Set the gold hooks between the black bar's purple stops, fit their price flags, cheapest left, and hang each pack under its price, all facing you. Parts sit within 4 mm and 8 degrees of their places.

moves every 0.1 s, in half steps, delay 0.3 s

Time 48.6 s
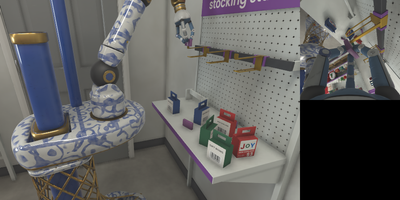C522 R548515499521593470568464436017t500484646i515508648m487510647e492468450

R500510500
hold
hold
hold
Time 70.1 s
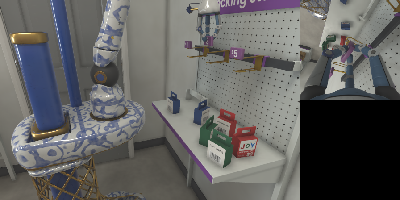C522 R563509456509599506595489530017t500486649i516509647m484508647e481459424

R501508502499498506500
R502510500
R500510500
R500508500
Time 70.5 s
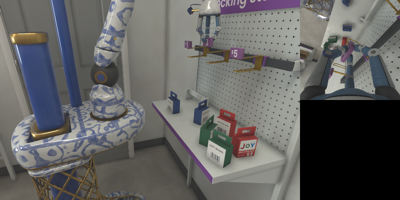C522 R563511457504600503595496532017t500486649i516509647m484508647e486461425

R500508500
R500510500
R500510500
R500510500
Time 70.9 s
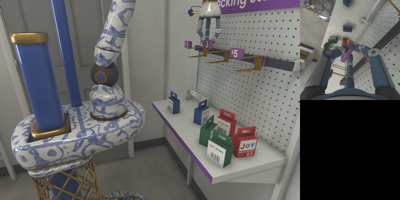C522 R563513457503600503595496532017t500486649i516509647m484508647e487461425

R500510500
R500510500
R500510500
R500508500
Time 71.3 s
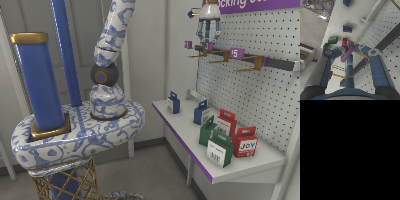C522 R563515457503600503595496532017t500486649i516509647m484508647e487461425

R500504500
hold
hold
Rt500495499i504502499m496503499
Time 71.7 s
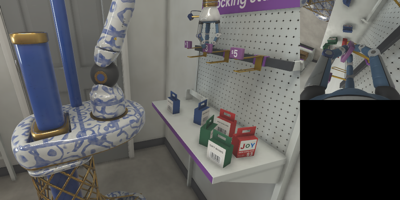C522 R563517457503600503595496532017t500486649i516509647m484508647e486461425

hold
Rt500495499m496502499
Rt500495498i505503500m494503500
R500500500t500494499i506504501m494503501
Rt500492500
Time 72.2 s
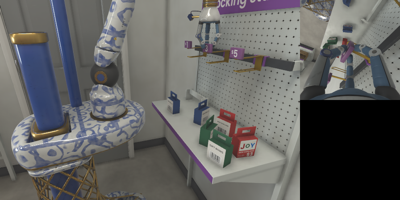C522 R563517457503600503595496532022t500482648i517510646m483510646e486461425

Rt500495500i503502500
Rm499501500
hold
hold
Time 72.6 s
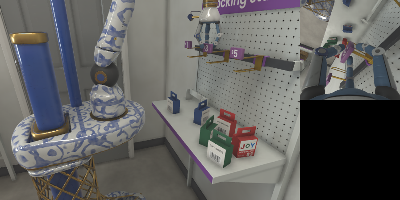C522 R563517457503600503595496532036t500475647i523513647m476513647e486461425

hold
R500482500
R496464499
R478460499497508497500
R459468500495516495500
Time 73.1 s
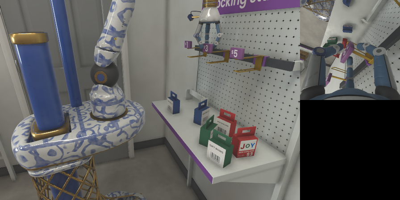C522 R563517457502600503595497532039t500473647i524514647m476514647e486461425

R442490502494522490500
R438518502495528488500
R447558500495536486500
R463590499494544484500
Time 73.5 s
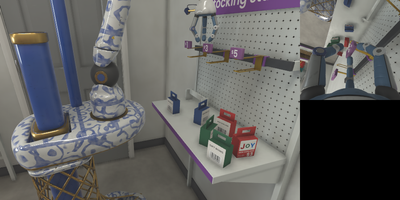C522 R558510457506600501597494525039t500473647i524514647m476514647e482459425

R480610497496548483500
R492618498496550481500
R501620496499550479500
R507620498499548479500
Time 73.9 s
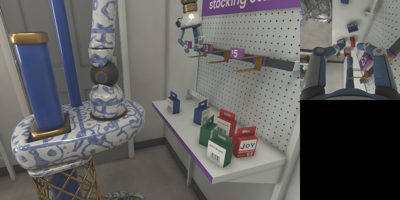C522 R548524457516599493599484498039t500473647i524514647m476514647e466456426

R516622500500546482500
R526618502502544484500
R537614501501544486500e602528512
R546606499501540488500
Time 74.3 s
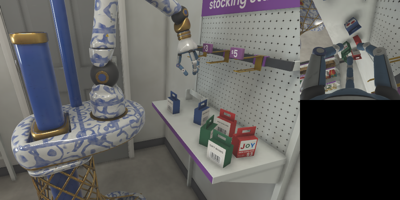C522 R549550456526595484588470464039t500473647i524514647m476514647e467456427

R548580499502532492500
R541552500501522496500
R525524498
hold
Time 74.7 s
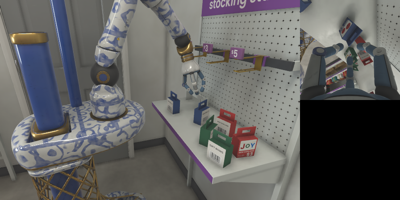C522 R557573455527593477571464439039t500473647i524514647m476514647e487462430

R502500499
hold
R502502499
R513510497500504502500
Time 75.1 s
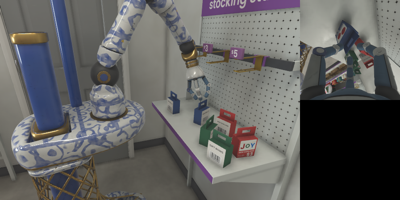C522 R561578455527593475566463434039t500473647i524514647m476514647e496466432

R521520497501506502500
R516530500501504502500
R503530503
R497520503
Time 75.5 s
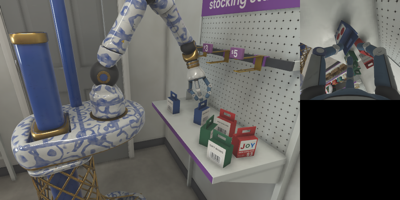C522 R562579455526593474565464433039t500473647i524514647m476514647e497467433

hold
hold
hold
Rt500506502i499499500m502499500
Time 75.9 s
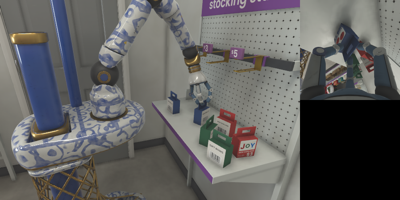C522 R564584455525594475565465432039t500473647i524514647m476514647e502470434

Rt500507501
Rt500508500
Rt500511498
Rt500511497
Rt500511497
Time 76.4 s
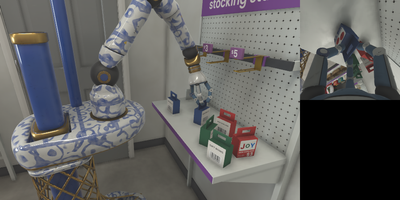C522 R564584455525594475565465432034t500479648i524514647m477513647e502470434

Rt500511496
Rt500511496
hold
Rt500507498
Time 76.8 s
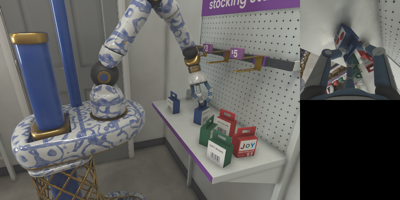C522 R564584455525594475565465432025t500492645i523513647m477513647e502470434

Rt500507497m499499499
Rt500507498i499498500
R498498500t500506497i498496499m499497498
R494486501500498500500i498494498m499495498
